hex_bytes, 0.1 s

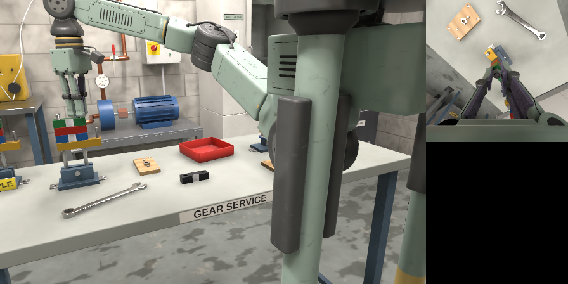R -348 133 773, 0 100 0, -24 0 -97, 16. Base. Camera 336, -1 29 96, 100 2 0

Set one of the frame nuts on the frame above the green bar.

7FE8137F480E7EEADDFEE800800800
